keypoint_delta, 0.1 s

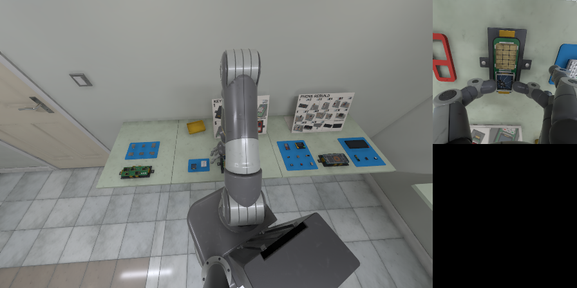R 64 869 499, 2 100 0, -100 2 -6, 28, tips 0 -27 158, 30 95 177, 0 24 161, -30 95 176. Base. Head -28 55. Camera 917, 0 82 57, 100 0 0

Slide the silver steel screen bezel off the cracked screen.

R500498500485501499515500501t500506497i500500500m500493497r500500500 B500500500
